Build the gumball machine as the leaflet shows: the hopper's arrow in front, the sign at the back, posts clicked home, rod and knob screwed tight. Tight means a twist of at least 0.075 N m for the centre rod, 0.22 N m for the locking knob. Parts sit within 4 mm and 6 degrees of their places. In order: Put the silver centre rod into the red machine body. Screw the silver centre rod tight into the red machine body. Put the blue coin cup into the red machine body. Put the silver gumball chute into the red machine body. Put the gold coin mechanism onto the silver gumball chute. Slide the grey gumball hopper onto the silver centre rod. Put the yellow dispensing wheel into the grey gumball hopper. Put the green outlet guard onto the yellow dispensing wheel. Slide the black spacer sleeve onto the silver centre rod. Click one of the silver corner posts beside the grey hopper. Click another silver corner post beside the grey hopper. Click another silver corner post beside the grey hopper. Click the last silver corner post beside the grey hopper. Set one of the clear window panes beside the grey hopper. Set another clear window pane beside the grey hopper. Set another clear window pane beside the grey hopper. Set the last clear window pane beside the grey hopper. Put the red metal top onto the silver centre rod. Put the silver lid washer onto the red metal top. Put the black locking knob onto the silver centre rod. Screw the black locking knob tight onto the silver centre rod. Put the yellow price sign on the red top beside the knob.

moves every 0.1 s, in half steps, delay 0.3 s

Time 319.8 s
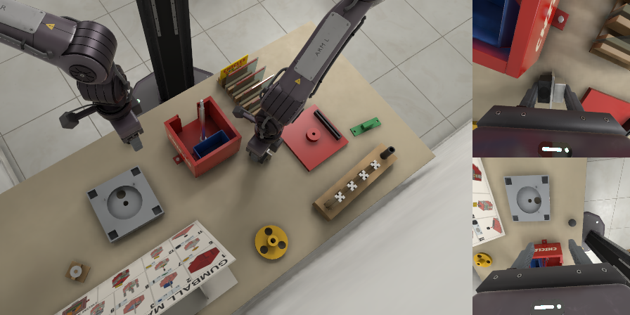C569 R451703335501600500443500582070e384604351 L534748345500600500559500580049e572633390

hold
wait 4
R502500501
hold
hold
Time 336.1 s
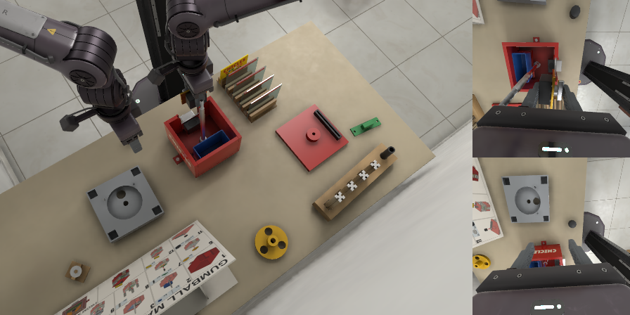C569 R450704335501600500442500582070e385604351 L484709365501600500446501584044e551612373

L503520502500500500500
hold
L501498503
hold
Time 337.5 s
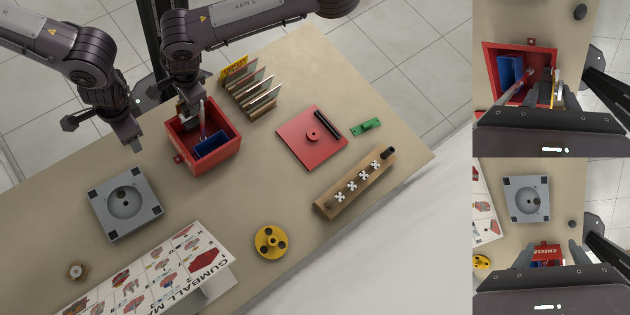C569 R451704335501600500442500582070e385604351 L483720365500600500443500582044e548619372

L501516503e492502497
L501514503e494506498
L501512503
hold
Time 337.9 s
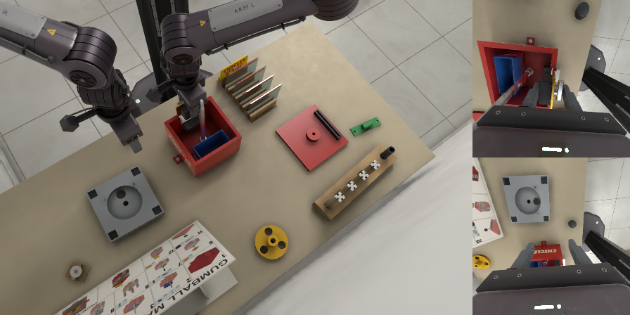C569 R451704335501600500442500582070e385604351 L483723365500600500442500581044e547620372

hold
hold
L501508503
L501522503
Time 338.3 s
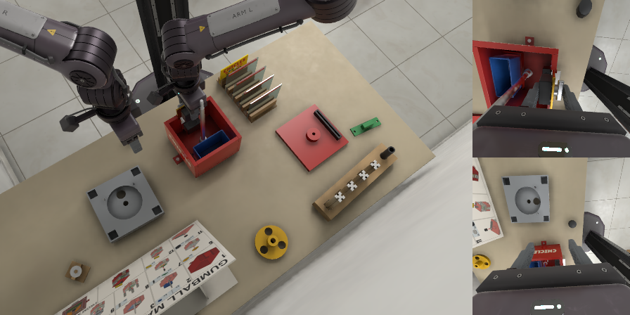C569 R451704335501600500442500582070e385604351 L483726365500600500442500581044e547622372

L501532503
L499536502
L501530503
L501516503
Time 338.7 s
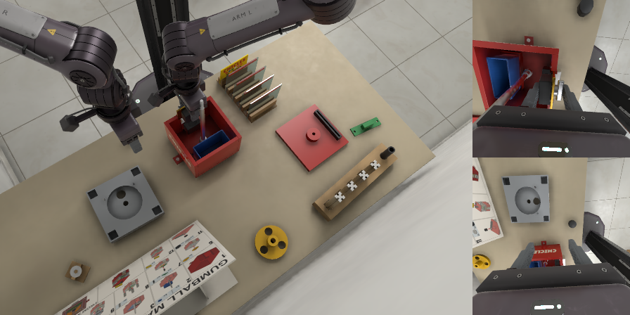C569 R451704335501600500442500582070e385604351 L483729365500600500442500581044e546625372

L501506503
hold
hold
L501500503500500500511
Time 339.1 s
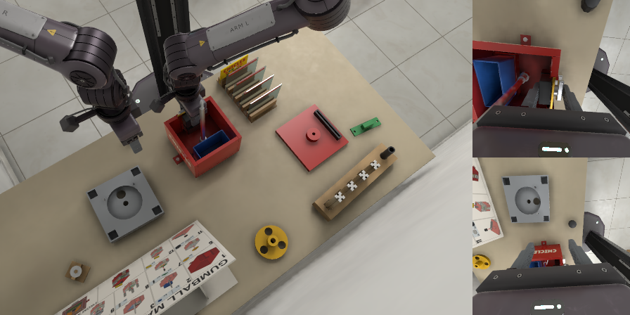C569 R451704334501600500442500582070e385604351 L483735365500600500442500581044e546627372

hold
hold
hold
hold
hold
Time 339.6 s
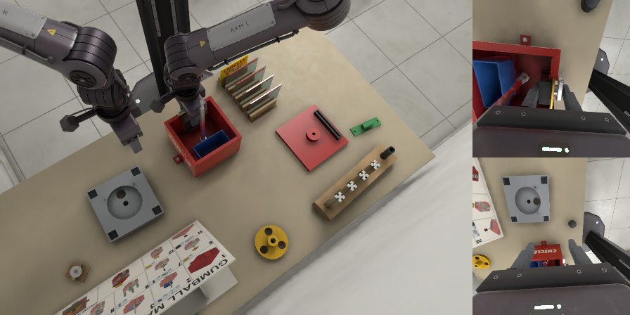C569 R451704335501600500442500582070e385604351 L483735365500600500442500581050e546628372

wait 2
L502484501
L502468501
L501454503
L501440503e506460499
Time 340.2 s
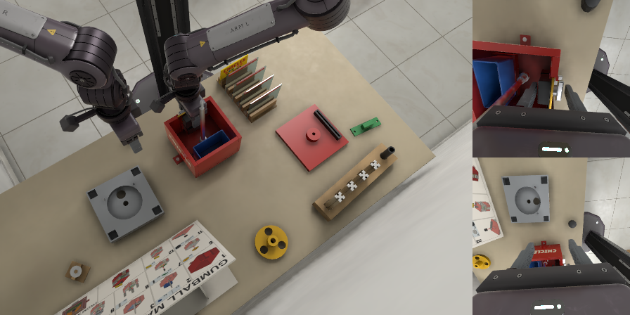C569 R451704335501600500442500582070e385604351 L483734365500600500442500581055e546627372

L502422504
L507408504
L522404510e532438517
L539408517e540420527
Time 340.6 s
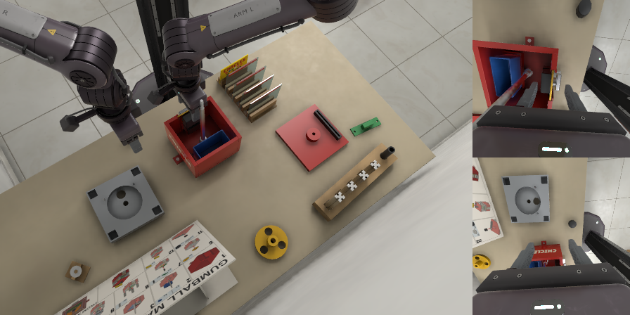C569 R451704335501600500442500582070e385604351 L483721365500600500442500581055e549619372

L562434527e557436540
L577466532e568470550
L565496529
L541510518
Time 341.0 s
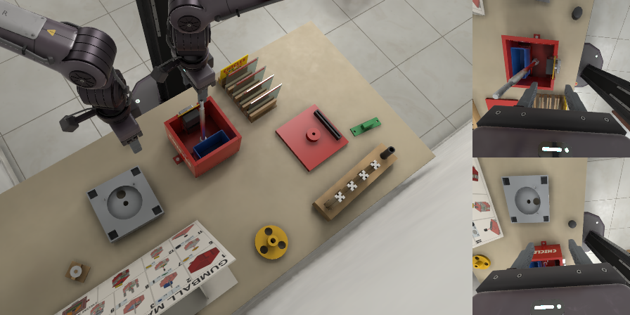C569 R451704334501600500442500582070e385604351 L491702368500600499442501581055e558604378

L518510509
hold
hold
L499498502
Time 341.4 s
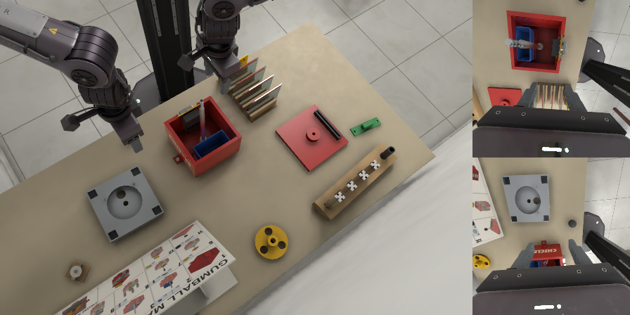C569 R451704335501600500442500582070e385604351 L502702372500600500442500581055e568604385

L501500503
R501508503e504516498 L501510503e497510498
R501526503e504532498 L499526502e497526498
R499540502e507542497 L500540500e498540499
